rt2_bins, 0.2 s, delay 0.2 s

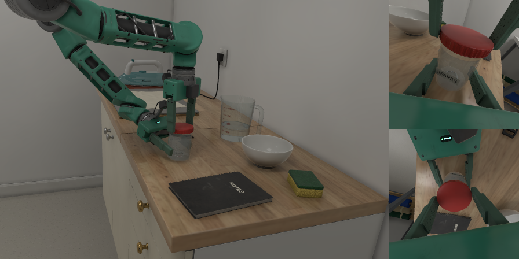R 327 -121 103, 0 0 -100, 85 53 0, 73. L 329 -122 34, 42 -87 -27, -90 -43 0, 67. Base. Camera 14 -989 408, 36 88 -32, 93 -36 7

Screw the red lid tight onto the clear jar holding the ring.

0 128 128 128 128 128 128 98 128 128 128 128 128 128 114 128 128 128
